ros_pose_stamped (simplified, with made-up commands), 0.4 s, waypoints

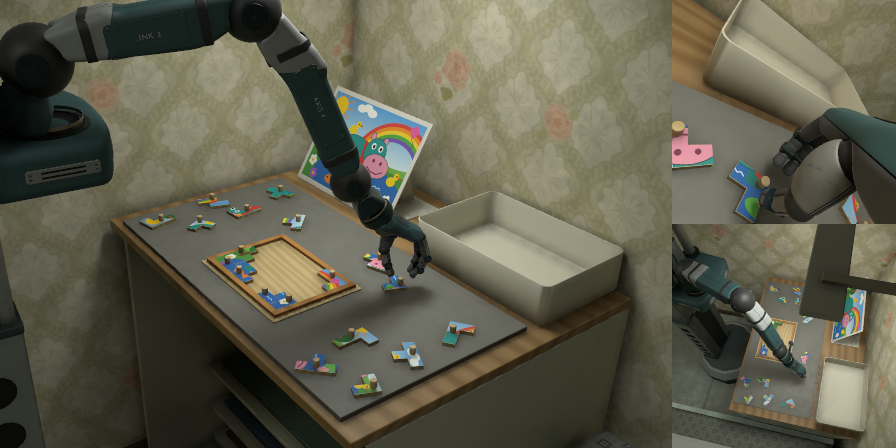R 659 -167 58, 1 2 -100, 95 -32 0, 27, tips 15 26 125, 21 68 125, 4 68 125. Camera -152 -1271 850, 46 77 -45, 86 -50 2
pose: {position: {x: 0.6590, y: -0.1671, z: 0.0578}, orientation: {x: -0.813, y: -0.583, z: -0.008, w: 0.006}}
gripper: {position: 0.0274}
thumb: {thumb_x: 0.0149, thumb_y: 0.0255, thumb_z: 0.1245}
index: {index_x: 0.0210, index_y: 0.0681, index_z: 0.1253}
middle: {middle_x: 0.0040, middle_y: 0.0677, middle_z: 0.1254}

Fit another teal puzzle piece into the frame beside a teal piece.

pose: {position: {x: 0.6582, y: -0.1667, z: 0.0553}, orientation: {x: -0.806, y: -0.592, z: -0.002, w: 0.002}}
thumb: {thumb_x: 0.0148, thumb_y: 0.0257, thumb_z: 0.1245}
index: {index_x: 0.0209, index_y: 0.0679, index_z: 0.1253}
middle: {middle_x: 0.0040, middle_y: 0.0681, middle_z: 0.1255}
